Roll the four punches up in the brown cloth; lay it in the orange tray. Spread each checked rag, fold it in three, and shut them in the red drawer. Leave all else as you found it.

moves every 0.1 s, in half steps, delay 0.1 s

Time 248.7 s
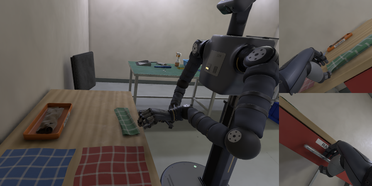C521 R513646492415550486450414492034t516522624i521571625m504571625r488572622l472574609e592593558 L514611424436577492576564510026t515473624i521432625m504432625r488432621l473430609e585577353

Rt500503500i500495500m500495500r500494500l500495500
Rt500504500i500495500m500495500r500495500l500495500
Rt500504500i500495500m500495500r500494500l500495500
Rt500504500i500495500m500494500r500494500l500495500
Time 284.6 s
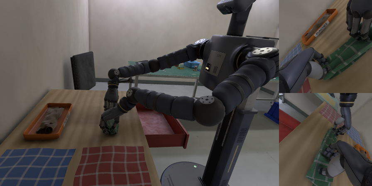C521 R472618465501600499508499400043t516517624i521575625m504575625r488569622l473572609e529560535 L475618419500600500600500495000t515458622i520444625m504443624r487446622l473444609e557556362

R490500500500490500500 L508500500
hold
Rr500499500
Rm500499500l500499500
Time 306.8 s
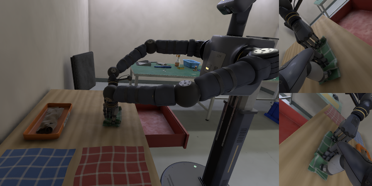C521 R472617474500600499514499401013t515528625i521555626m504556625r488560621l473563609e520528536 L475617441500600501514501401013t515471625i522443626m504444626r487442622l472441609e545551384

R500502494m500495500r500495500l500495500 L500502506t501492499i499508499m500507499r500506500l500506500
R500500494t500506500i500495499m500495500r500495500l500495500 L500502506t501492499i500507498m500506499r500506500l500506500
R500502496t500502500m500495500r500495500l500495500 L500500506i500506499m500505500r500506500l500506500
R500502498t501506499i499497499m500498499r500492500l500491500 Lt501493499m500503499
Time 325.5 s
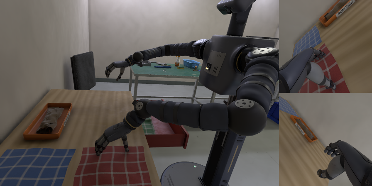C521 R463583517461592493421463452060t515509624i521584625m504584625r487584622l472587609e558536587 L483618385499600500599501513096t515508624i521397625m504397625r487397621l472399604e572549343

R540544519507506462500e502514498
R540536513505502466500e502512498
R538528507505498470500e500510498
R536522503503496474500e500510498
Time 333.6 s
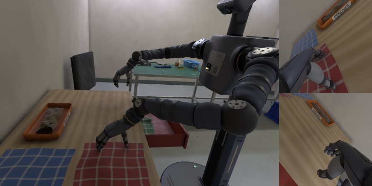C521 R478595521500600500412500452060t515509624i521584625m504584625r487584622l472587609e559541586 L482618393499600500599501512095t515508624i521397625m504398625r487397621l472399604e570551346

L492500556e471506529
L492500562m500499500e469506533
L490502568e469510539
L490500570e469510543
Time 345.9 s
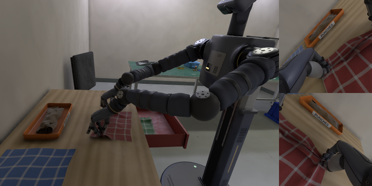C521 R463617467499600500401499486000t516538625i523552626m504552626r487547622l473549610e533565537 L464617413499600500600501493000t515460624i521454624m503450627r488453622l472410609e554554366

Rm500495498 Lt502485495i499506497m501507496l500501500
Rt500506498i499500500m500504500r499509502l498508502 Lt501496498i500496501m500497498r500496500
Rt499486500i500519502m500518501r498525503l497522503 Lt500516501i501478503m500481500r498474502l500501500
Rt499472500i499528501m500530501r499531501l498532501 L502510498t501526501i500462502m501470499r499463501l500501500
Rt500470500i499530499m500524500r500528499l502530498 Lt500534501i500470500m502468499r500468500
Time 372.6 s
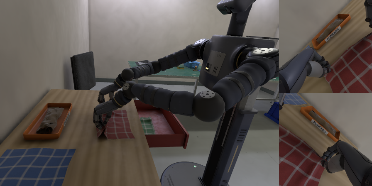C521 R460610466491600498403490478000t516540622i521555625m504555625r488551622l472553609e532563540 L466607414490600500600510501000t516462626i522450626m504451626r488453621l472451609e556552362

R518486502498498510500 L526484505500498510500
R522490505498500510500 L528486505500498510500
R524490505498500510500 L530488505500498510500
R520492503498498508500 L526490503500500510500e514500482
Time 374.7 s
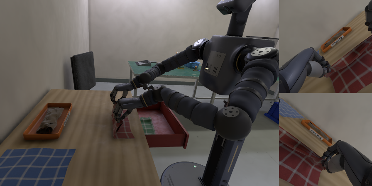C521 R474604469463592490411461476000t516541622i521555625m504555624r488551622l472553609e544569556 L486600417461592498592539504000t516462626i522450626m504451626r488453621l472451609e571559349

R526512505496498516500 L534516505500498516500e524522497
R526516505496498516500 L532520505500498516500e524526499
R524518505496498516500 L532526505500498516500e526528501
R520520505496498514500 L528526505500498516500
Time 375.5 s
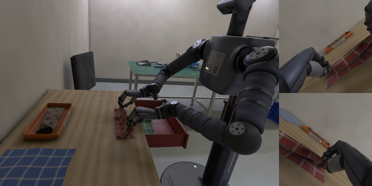C521 R483610470445582484422443476000t516541622i521555625m504555624r488551622l472553609e557577560 L498608419442582496581558506000t516462626i522450626m504451626r488453621l472451609e581570350

R506518502498498508500e510506502 L508524500500498508500
R506518500498498506500 L506522502500498506500
R504516500498498504500 L506522502500500504500
R502510500 L502514500
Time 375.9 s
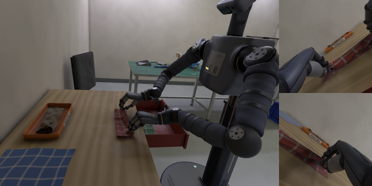C521 R485615471440577481426437477000t516541622i521555625m504555624r488551622l472553609e560579561 L500614419437577495577563506000t516462626i522450626m504451626r488453621l472451609e583574352

R500504500500500502500
hold
hold
hold
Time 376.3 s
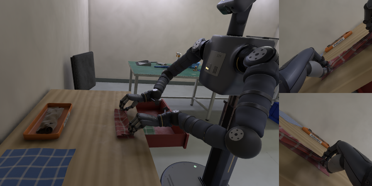C521 R485616471439576481427436477000t516541622i521555625m504555624r488551622l472553609e561580561 L500616419436577495577564506000t516462626i522450626m504451626r488453621l472451609e584574352

Rt501508498
R498500500t501506498i500494498m500499499r500501500l500501500 L498500498t500483494i498508497m500502498r500498501l500499500
R494498500t500498500i500501499m500505500r500508500l499506500 L494498498t500494497i499498500m500494500r499491501l499493501
R492496498t499488502i500509500m500510501r500511500l499513500 L492496498t499507498i499487500m500489500r500484501l499483501
R492496498t499485502i500512500m500512501r500515500l499514500 L492496500t499512499i499484500m500486500r500483500l500481500
R494494498i500511501l501511500 L494496500t500514500i499484499m500488500
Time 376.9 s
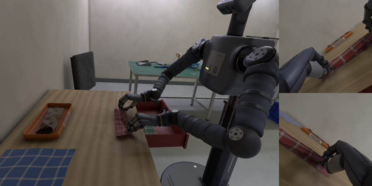C521 R484615470439577481427436477010t515535623i521560625m504561625r487559622l472561609e560580560 L499615419436577495577564506004t515463624i521445626m504444625r487442622l471440610e584574352

R496494498i500505501r500507500l501506500 L496496500t500508500i500491499m500491500r500493499l501494499
L498496500
R498496500
L500496500
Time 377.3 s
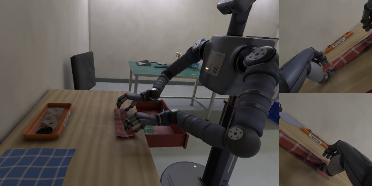C521 R483615470439577481427436477026t515526624i521568626m504567625r487568622l473570609e559580560 L498615419436577495577564506026t515474624i521432625m504433625r487432621l472431609e583574352

R500496500
R502498500 L502498500
R506498502 L506498500
R514500504 L514498502e500498498
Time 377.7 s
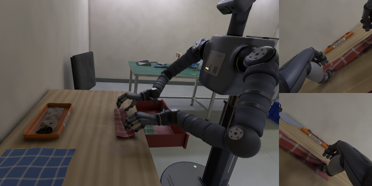C521 R483614470439577481427436477027t515526624i521568626m504567625r487568622l473570609e559580560 L498614419436577495577564506027t515474624i521432625m504432625r487432621l472431609e583574352

R520498507 L522500503e504498496
R526498509 L526498501500500502500e510500494
R528500509 L528500501
R528500507 L528500503
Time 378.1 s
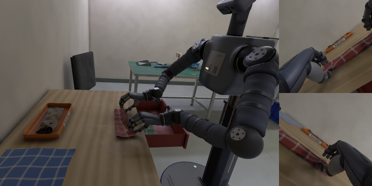C521 R488614472439577481427436477027t515526624i521567626m504567625r487568622l473570609e561579562 L503614419436576495576564506027t515474624i521432625m504432625r487432621l472431609e584573351

R524496509 L526498501
R524494509 L526494501
R524492509 L526490501
R524490509 L526488499
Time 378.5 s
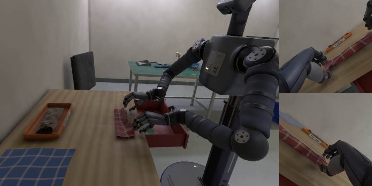C521 R493613473439576481427436477027t515526624i521567626m504567625r487568622l473570609e564579565 L509613420436577495576564506027t515474624i521432625m504432625r487432621l472431609e588574350

R524488511e506488516 L526488499
R518488508 L520490501
R510494504
hold
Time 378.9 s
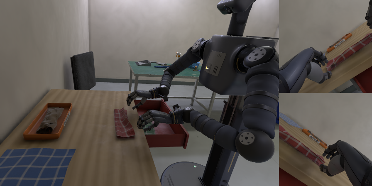C521 R498610475439576481427436477027t515526624i521567626m504567625r487568622l473570609e566577568 L513610419436576495576564506027t515474624i521432625m504432625r487432621l472431609e590574348

hold
L500500500
R498496498502496496500t500492500i500508499m500508500r500508500l500509500 L498496498500504496500t500509500i500491500m500491500r500491500l500490500
R494488498504488492500t500484500i500517499m500515500r500515500l500517500 L494488496500514490500t500517500i500483500m500485500r501487501l500485500
R492482500504480488500t500485500m500515500r500514500 L488482494500522488500i500485500m500485500r500487501l501487500
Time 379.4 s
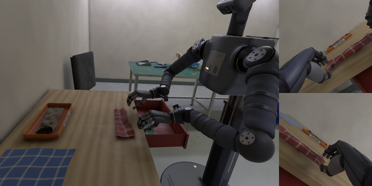C521 R498610475440577480427437476029t515525624i521569626m504569625r487569622l472571610e566576568 L513610419437577496577563505030t515476624i521431625m504431625r487430621l472429609e590573347

R492482500504478486500t500490500r500510499 L486480494500524486500t500509500r500491500e493448466
R492484498504478486500i500503500 L488482496498524486500l500496500e491448468
R492486498506478488500 L488486498498524486500
R492490498506476488500 L488492498498526486500r500499500
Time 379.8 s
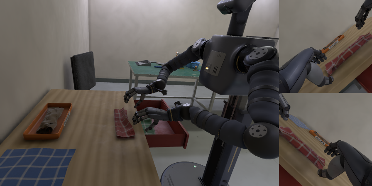C521 R496607475451583475426445462059t515510624i521584625m504584625r487584621l473586610e561568573 L511607418445583506583555491059t515490624i521416625m504416625r487416622l473415609e589563340

R492494498508476488500 L488496496498526486500
R492498498508476488500 L488498496496526486500
R492500496508476488500 L488498498496526488500
R490500496508474490500 L488498498496526488500
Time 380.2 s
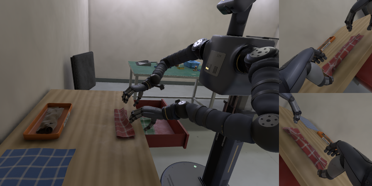C521 R495606474463589472430454446060t515509624i521584625m504584625r487585621l473586610e556559576 L509606418456589514585546473059t515491624i521416625m504416625r487415622l472413609e588554336

R490498496508474490500 L486498498494528488500
R490498496508474490500 L486498498494528488500
R492498494510474490500 L488500500494528488500
R492500494510474490500 L488500502492528488500
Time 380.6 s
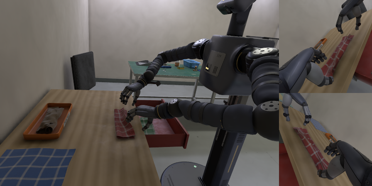C521 R494606473474592472437462432060t515509624i521584625m504584625r487585621l473586610e549549576 L507606418466592518582538457059t515491624i521416625m504416625r487415622l472413609e584544334

R492500492510474492500e447418473 L486500502492528490500
R492500492510472492500e441404458 L486500502492528490500
R492500492510472492500 L488500502492526490500
R492500494510476494500 L488498500492524492500
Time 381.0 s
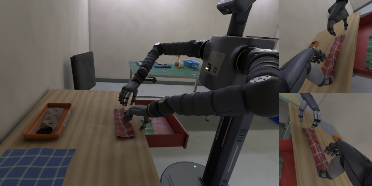C521 R493606471485596475451471418060t515509624i521584625m504584625r487585621l473586610e537532570 L504606418478596519573529438059t515491624i521416625m504416625r487415622l472413609e573529337

R492500496508482496500 L490500500494520494500
R490498500508486498500 L494500500494516496500
R492500500508488498500e481454451 L496502502494514496500
R496500498508486498500e489482470 L494500502494516496500
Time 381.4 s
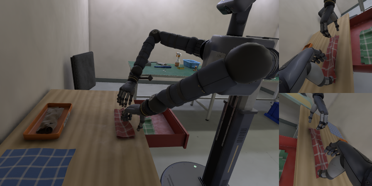C521 R491606470492597479464478409060t515509624i521584625m504584625r487585621l473586610e527510554 L502606418486598517563522425059t515491624i521416625m504416625r487415622l472413609e563514346

R496504498508482496500e489492472 L490500504492518496500
R494504496508478496500e489490468 L490500506492520494500e471474541
R492504494510476496500e487492464 L490502504492524494500e477488533
R492502490512472498500e487494460 L490506502490528494500e477496531
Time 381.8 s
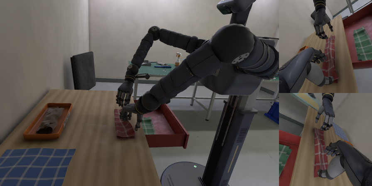C521 R489607470496599485478484404060t515509624i521584625m504584625r487585621l473586610e525507547 L500606419492599513552515416059t515491624i521416625m504416625r487415622l472413609e556506355

R492504490514470498500e485498458 L488504504488532496500e475500535
R492506492514470498500e487500456 L488504506488532496500e475500537
R490504490512468500500e487504458 L488504506488532496500e477502539
R490504490510468500500e489510462 L488506506488532496500e477508537
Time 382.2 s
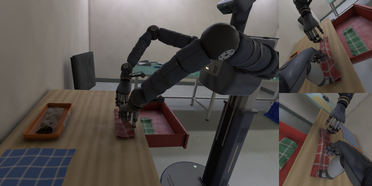C521 R488607468500600494499494400060t515509624i521584625m504584625r487585621l473586610e522506538 L498607419498600506531506405059t515491624i521416625m504416625r487415622l472413609e551505363

R494504492508478500500e493510474 L492504504492522498500e485508524
L496500502496508500500e494506508
hold
hold
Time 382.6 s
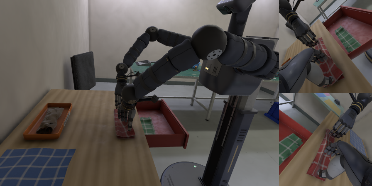C521 R486609467501600500516500401060t515509624i521584625m504584625r487585621l473586610e520508532 L496608420500600500516500401059t515491624i521416625m504416625r487415622l472413609e547507368

R496508498 L500510504
R492518496e496524500 L500520504502500500500
R492520494498500500500e496530504 L498520504e498526494
R492518496e498528504 L498518504e498528492
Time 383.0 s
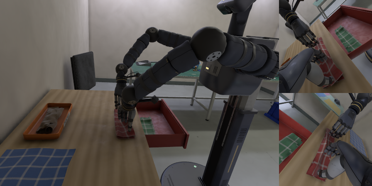C521 R486609467500600500516500401060t515509624i521584625m504584625r487585621l473586610e520510532 L496610420500600500516500401059t515491624i521416625m504416625r487415622l472413609e547509368

R494516498e498526504 L498516502
R496514500 L496514500
R494514500 L494512500
R494512498 L492512500e502520494
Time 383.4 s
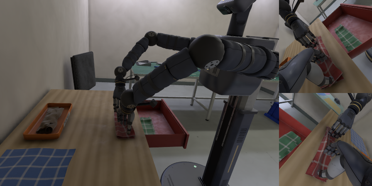C521 R484614466500600499515499401060t515509624i521584625m504584625r487585621l473586610e519516532 L495614421500600501516500401059t515491624i521416625m504416625r487415622l472413609e547513367

R496510498e500520506 L490510498
R496506498 L490506496
R494504500 L490504500
R494504500e500512502 L490502500e500518496
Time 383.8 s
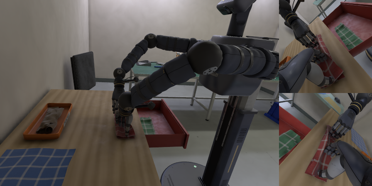C521 R483616465500600499515499401060t515509624i521584625m504584625r487585621l473586610e519519533 L493616420500600501516500401059t515491624i521416625m504416625r487415622l472413609e546517367

R496504500e500516506 L488504498
R496502500e500514506 L490504496
R498502500e500510504 L492502500e502514496
R496502500e500506502 L492502500
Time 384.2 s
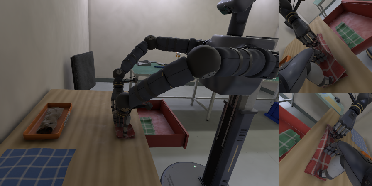C521 R482617465500600499516499401060t515509624i521584625m504584625r487585621l473586610e519522533 L491617420500600501516500401059t515491624i521416625m504416625r487415622l472413609e546520367

Re500510504 L494504498e498508500
R500502498e502506502 L496502500e502510498
R500504500e502512506 L496502500
R500504500
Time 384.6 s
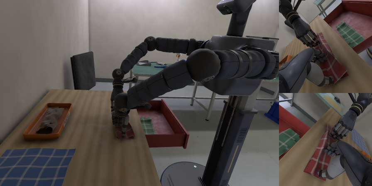C521 R481617465500600499515499401060t515509624i521584625m504584625r487585621l473586610e519523534 L490617420500600501516500401059t515491624i521416625m504416625r487415622l472413609e546523366

L498502500
hold
hold
hold
R500500500 L500496502492500500500e498494504
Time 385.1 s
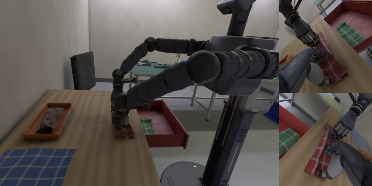C521 R481618465500600499515499401060t515509624i521584625m504584625r487585621l473586610e520525535 L489618420500600501516500401059t515491624i521416625m504416625r487415622l472413609e546524366

R502498502 L502492504484500498500e494486510
R504498502 L504494504486500498500e494484512
R506498502 L506496502
R510498500 L510496500498500500500e504496492
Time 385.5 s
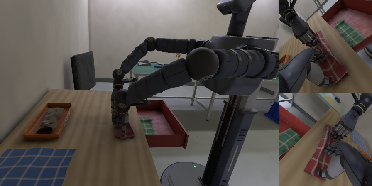C521 R482617466500600499515499401060t515509624i521584625m504584625r487585621l473586610e520524535 L490617420501600493516492402059t515490624i521416625m504416625r487415622l472413609e546521368

R514498500 L514498500e504500490
R518498502 L518500502e506498488
R520500505e506498518 L518500502e508502484
R518500504e506504518 L518500504e506502488
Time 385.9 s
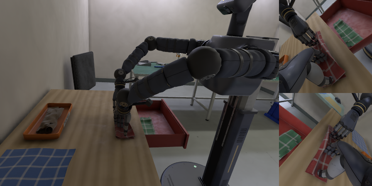C521 R484617466500600499516499401060t515509624i521584625m504584625r487585621l473586610e520523537 L492616420501600492516491402059t515490624i521416625m504416625r487415622l472413609e547521366

R518500502e504504516 L518500504e506500488
R516500502 L514498502
R516500500 L514500502
R516500502 L514502500
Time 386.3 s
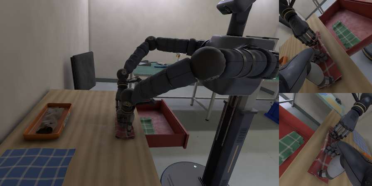C521 R488617467500600499515499401060t515509624i521584625m504584625r487585621l473586610e521523540 L496616421501600492516492402059t515490624i521416625m504416625r487415622l472413609e548520363

R514502502 L512502500
R512502502 L510500502
R508500502 L508500502
R506494502 L504494500
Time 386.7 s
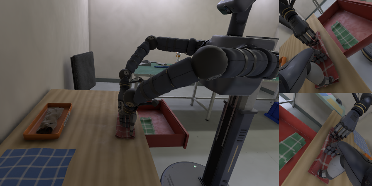C521 R491617467500600499515499401060t515509624i521584625m504584625r487585621l473586610e521522542 L498617421501600492516492402059t515490624i521416625m504416625r487415622l472413609e549520363

R504488500 L504488500502500500500
R502484500 L502486500
R500482500 L500486498504500500500
R492484498 L492486498504500500500
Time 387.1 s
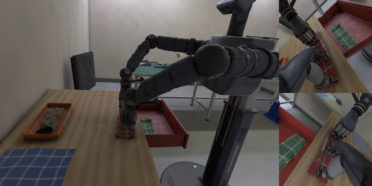C521 R492616467500600499515499401060t515509624i521584625m504584625r487585621l473586610e522520542 L499615422501600492516492402059t515490624i521416625m504416625r487415622l472413609e549518361

R484486496 L486488498506500500500
R476488495 L478490495506500500500
R474490495 L474492493506500502500
R484494498 L482494498
